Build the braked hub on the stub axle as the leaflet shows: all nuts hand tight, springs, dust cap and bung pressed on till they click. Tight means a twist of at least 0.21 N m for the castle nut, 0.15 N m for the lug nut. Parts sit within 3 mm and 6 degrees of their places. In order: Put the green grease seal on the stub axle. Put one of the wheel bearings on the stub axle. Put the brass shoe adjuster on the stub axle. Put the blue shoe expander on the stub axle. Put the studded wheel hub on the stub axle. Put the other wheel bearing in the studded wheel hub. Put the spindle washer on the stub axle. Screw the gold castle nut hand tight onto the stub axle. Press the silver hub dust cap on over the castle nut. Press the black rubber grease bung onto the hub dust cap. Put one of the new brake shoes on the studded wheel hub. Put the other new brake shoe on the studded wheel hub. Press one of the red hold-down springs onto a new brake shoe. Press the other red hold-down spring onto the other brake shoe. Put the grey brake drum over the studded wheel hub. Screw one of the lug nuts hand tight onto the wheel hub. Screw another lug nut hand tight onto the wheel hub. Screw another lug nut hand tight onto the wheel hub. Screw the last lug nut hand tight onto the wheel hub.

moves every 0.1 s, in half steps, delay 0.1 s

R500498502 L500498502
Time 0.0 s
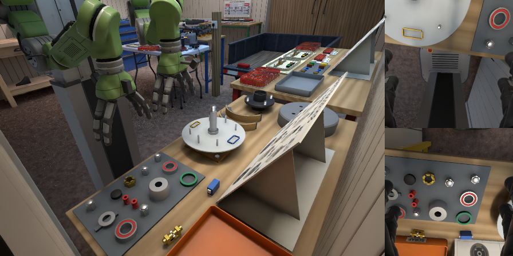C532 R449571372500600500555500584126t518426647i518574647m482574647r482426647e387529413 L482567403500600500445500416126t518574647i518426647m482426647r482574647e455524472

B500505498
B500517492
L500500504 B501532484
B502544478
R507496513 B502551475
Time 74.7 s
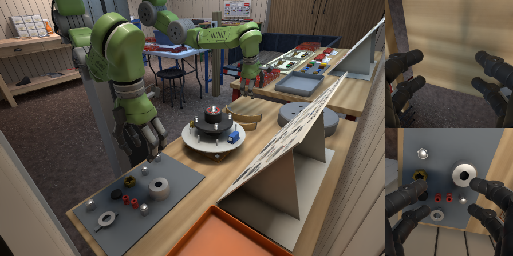C532 R463579351500600501588501453049t518467646i518532646m482532646r482467646e422537412 L563590471522594526439534428060t519538646i518462646m482462646r482538647e486529498

R434566435498520500500
R436566437498518500500
R436564437498518502500
R442560442498516502500
R455546453496512500500
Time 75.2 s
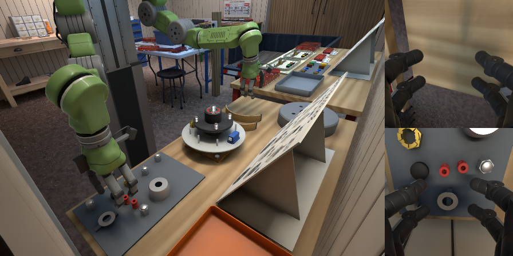C532 R447596333500600502579501439049t518467646i518532646m482532646r482467646e418543404 L563590471522594526439534428060t519538646i518462646m482462646r482538647e486529498

R469532469496510500500
R483516486
R494504495
hold
hold
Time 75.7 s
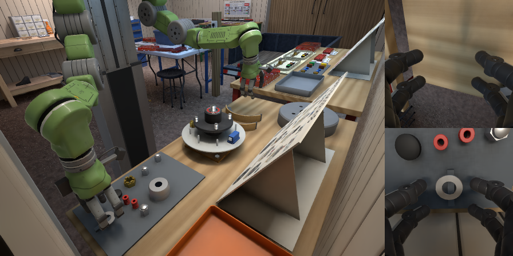C532 R441602327500600500576500435049t518467646i518532646m482532646r482467646e417544400 L563590471522594526439534428060t519538646i518462646m482462646r482538647e486529498

R500498502
hold
R500498502
R502498504
hold
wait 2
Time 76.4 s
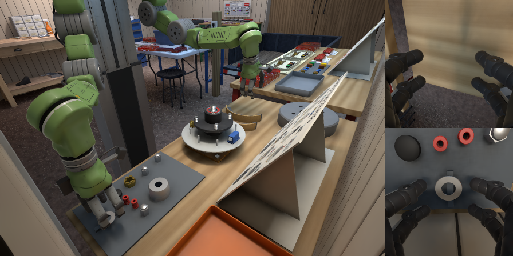C532 R442602328500600500576500435049t518467646i518532646m482532646r482467646e417544401 L563590471522594526439534428060t519538646i518462646m482462646r482538647e486529498

R498510502500502500500t500504500i500496500m500495500r500505500
R498520502500504500500
R498526502t500504500i500496500r500505500
R498524500t500501500i500499500m500499500r500501500
R500520502t500510497i500486496m500485496r500515496
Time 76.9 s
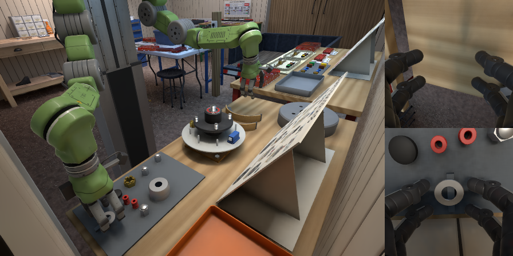C532 R441607328500600500575501433041t518471646i518529646m482528646r482472646e417545401 L563590471522594526439534428060t519538646i518462646m482462646r482538647e486529498

R500514502t500501500i500499500m500499500r500501500
Rt500507499i500490498m500490498r500510498
Rt500497502i500505502m500506502r500494502
hold
hold
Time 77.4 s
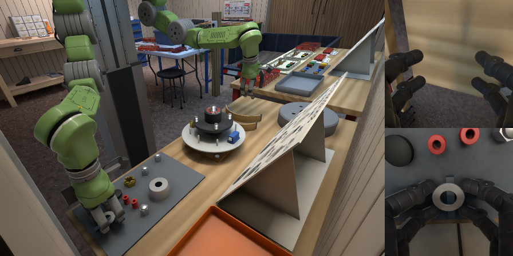C532 R441609327500600500575500433030t518476646i518523645m482521646r482478646e417545401 L563590471522594526439534428060t519538646i518462646m482462646r482538647e486529498

Rt500502501i500498501m500499501r500502501
Rt500505500i500491500m500496500r500504500
Rt500506500i500490500r500505500
Rt500506500i500495500m500495500r500505500
Rt500506500i500496500m500495500r500505500
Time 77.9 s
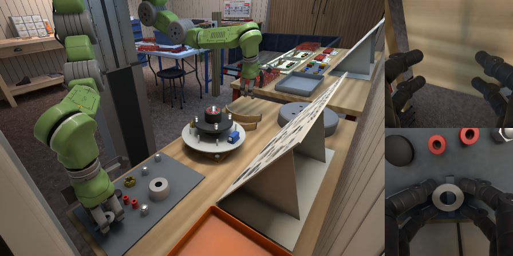C532 R441609327500600500575500433023t518479647i518518646m482521646r482479647e417545401 L563590471522594526439534428060t519538646i518462646m482462646r482538647e486529498

Ri500501500r500499500
R500502502t500502499i500496499m500497499r500503499
Rt500505497i500491497m500492497r500508497
Rt500509496i500486495m500488495r500514495
Rm500488496r500512496
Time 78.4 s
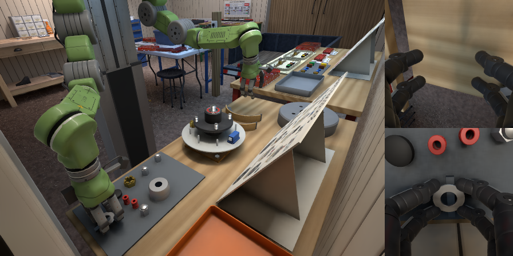C532 R441609327500600500575500433016t518484646i518515646m482517646r482482646e417545401 L563590471522594526439534428060t519538646i518462646m482462646r482538647e486529498

Ri500490496
Rr500509497
R500498502
R501490506
R509476511
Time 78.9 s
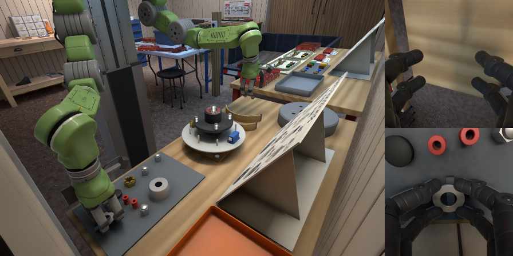C532 R441609328500600500575500433013t519485646i518513645m482516645r482484645e417545401 L563590471522594526439534428060t519538646i518462646m482462646r482538647e486529498

R522456524
R536440540
R549430555
R558426562
R562426565i500493497r500507497
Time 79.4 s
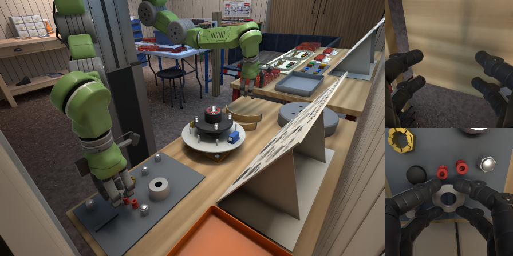C532 R450596337500600499575500433012t519485646i518513645m482516646r482485645e418545406 L563590471522594526439534428060t519538646i518462646m482462646r482538647e486529498

R562426565
R562426565
R562426565
R565432569
R569440571502498500500
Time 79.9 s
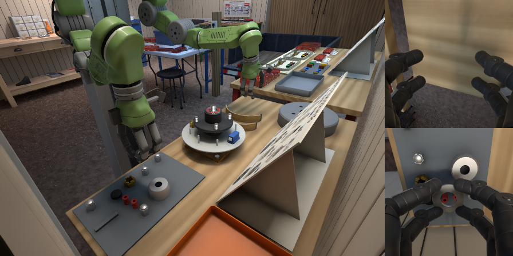C532 R465577353500600499575500433013t519485646i518514645m482516645r482484645e421540412 L563590471522594526439534428060t519538646i518462646m482462646r482538647e486529498

R573450576
R574462578
R576478582
R578488584
R578494584
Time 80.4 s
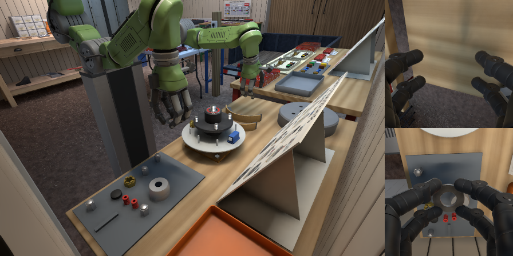C532 R484568374499600499575500434013t519485646i518514645m482516645r482484645e427533417 L564590471522594526439534428060t519538646i518462646m482462646r482538647e486529498

R578496582
R580500583
R578500582
R571502576
R560506566
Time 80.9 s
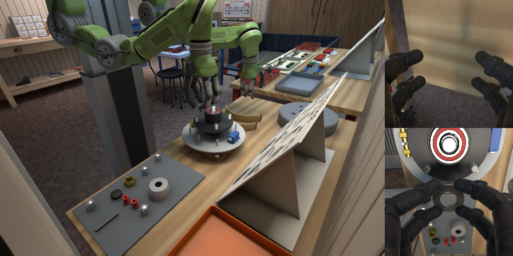C532 R504567395499600500575501434013t519485646i518514645m482516645r482484645e436532421 L564590471522594526439534428060t519538646i518462646m482462646r482538647e486529498

R543512547
R527514529i501491497m501490496r501509497
R511508513
R500502504500498498500
hold
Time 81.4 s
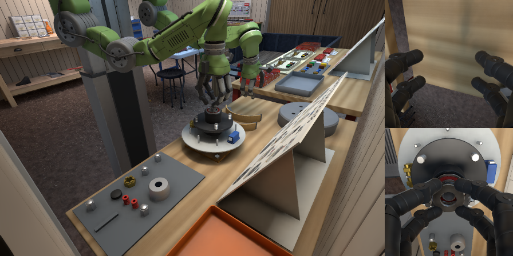C532 R513570404499600500575500434014t519485646i518514645m482515645r482484645e443535423 L564590471522594526439534428060t519538646i518462646m482462646r482538647e486529498

Ri501491497m501491496r501509497
Ri501491497m501491496r501509497
Ri501491497m501491496r501509497
Ri501491497m501490496r501509497
R496500500i501491497m501490496r501509497
Ri501491497m501491496r501509497
